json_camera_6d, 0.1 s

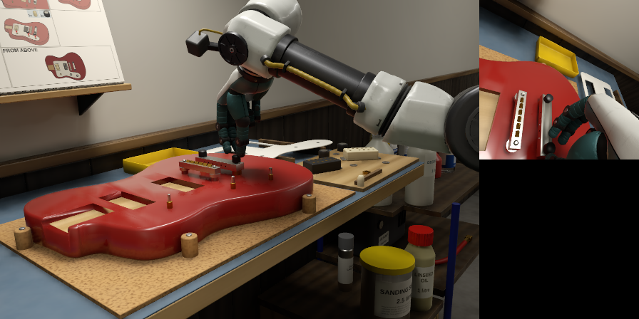R -6 -21 758, 4 97 24, -40 -21 89, 18, tips 15 30 124, 24 63 125, 6 63 125, -10 41 63, -22 40 56. Base. Camera 258, -4 -97 -24
{"arm": {"position": [-0.006, -0.021, 0.758], "rotation": [-0.917, 0.130, -0.378, -0.398, -0.206, 0.894], "gripper": 0.018, "thumb": [0.015, 0.030, 0.124], "index": [0.024, 0.063, 0.125], "middle": [0.006, 0.063, 0.125], "ring": [-0.010, 0.041, 0.063], "little": [-0.022, 0.040, 0.056]}, "base": [0.000, 0.000, 0.000]}

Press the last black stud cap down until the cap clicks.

{"arm": {"position": [-0.006, -0.021, 0.758], "rotation": [-0.917, 0.130, -0.378, -0.398, -0.206, 0.894], "gripper": 0.010, "thumb": [0.015, 0.034, 0.124], "index": [0.024, 0.058, 0.125], "middle": [0.006, 0.058, 0.125], "ring": [-0.010, 0.040, 0.065], "little": [-0.021, 0.039, 0.060]}, "base": [0.000, 0.000, 0.000]}
